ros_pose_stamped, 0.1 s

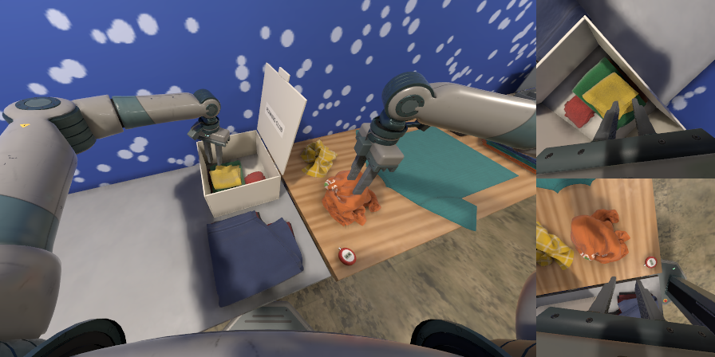R 474 -260 278, 0 0 -100, -100 0 0, 44. L 695 227 163, 4 12 -99, 26 96 13, 31. Base. Head 0 49. Camera 135 -1 691, 66 0 -75, 0 -100 0
right_pose: {position: {x: 0.4744, y: -0.2596, z: 0.2779}, orientation: {x: -0.708, y: 0.706, z: 0.001, w: 0.001}}
right_gripper: {position: 0.0443}
left_pose: {position: {x: 0.6945, y: 0.2275, z: 0.1631}, orientation: {x: 0.133, y: 0.989, z: 0.064, w: 0.014}}
left_gripper: {position: 0.0305}
base: {forward: 0.0000, left: 0.0000, turn_left: 0.000}
head: {pan: 0.002, tilt: 0.850}

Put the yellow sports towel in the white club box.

right_pose: {position: {x: 0.4743, y: -0.2597, z: 0.2778}, orientation: {x: -0.708, y: 0.706, z: 0.001, w: 0.001}}
left_pose: {position: {x: 0.6959, y: 0.2361, z: 0.1523}, orientation: {x: 0.042, y: 0.997, z: 0.063, w: 0.007}}
head: {pan: 0.002, tilt: 0.849}
